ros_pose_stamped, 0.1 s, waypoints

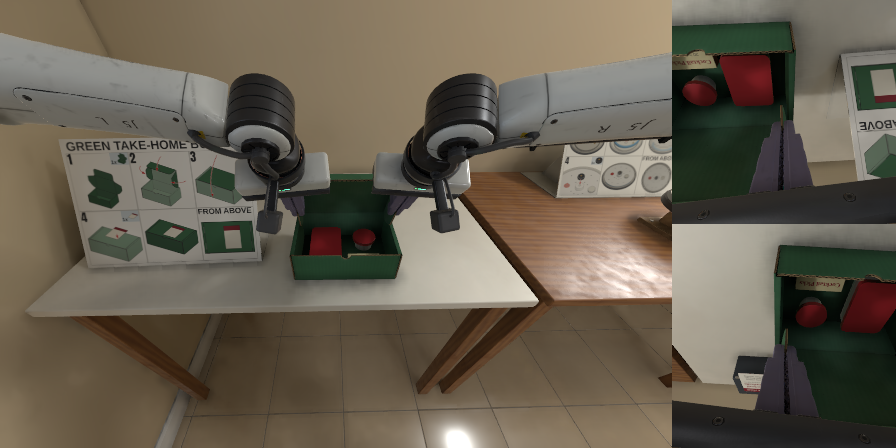R 540 -99 165, 57 2 -82, 2 100 4, 2. L 527 103 165, 56 6 -82, -16 99 -4, 2. Base. Head 3 40. Camera 155 4 442, 76 4 -64, 5 -100 0
right_pose: {position: {x: 0.5404, y: -0.0990, z: 0.1650}, orientation: {x: 0.016, y: 0.955, z: 0.015, w: 0.297}}
right_gripper: {position: 0.0019}
left_pose: {position: {x: 0.5273, y: 0.1032, z: 0.1649}, orientation: {x: -0.084, y: 0.951, z: 0.006, w: 0.296}}
left_gripper: {position: 0.0019}
base: {forward: 0.0000, left: 0.0000, turn_left: 0.000}
head: {pan: 0.051, tilt: 0.700}

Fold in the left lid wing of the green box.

right_pose: {position: {x: 0.5328, y: -0.0996, z: 0.1553}, orientation: {x: 0.013, y: 0.942, z: 0.017, w: 0.334}}
right_gripper: {position: 0.0000}
left_pose: {position: {x: 0.5198, y: 0.1029, z: 0.1559}, orientation: {x: -0.080, y: 0.938, z: 0.008, w: 0.336}}
left_gripper: {position: 0.0000}
base: {forward: -0.0002, left: 0.0000, turn_left: 0.001}
head: {pan: 0.049, tilt: 0.700}
